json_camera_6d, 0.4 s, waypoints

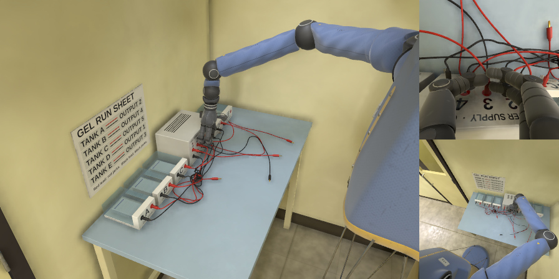R -7 11 1672, -6 88 48, -37 43 -83, 0, tips 0 -13 159, 15 3 160, -15 10 160. Base. Camera 1016, -2 -83 -55
{"arm": {"position": [-0.007, 0.011, 1.672], "rotation": [0.928, 0.224, -0.297, -0.367, 0.426, -0.827], "gripper": 0.000, "thumb": [0.000, -0.013, 0.159], "index": [0.015, 0.003, 0.160], "middle": [-0.015, 0.010, 0.160]}, "base": [0.000, 0.000, 0.000]}

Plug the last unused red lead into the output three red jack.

{"arm": {"position": [-0.006, 0.012, 1.673], "rotation": [0.929, 0.228, -0.290, -0.363, 0.430, -0.827], "gripper": 0.017, "thumb": [0.000, -0.020, 0.159], "index": [0.015, 0.019, 0.161], "middle": [-0.015, 0.018, 0.160]}, "base": [0.000, 0.000, 0.000]}
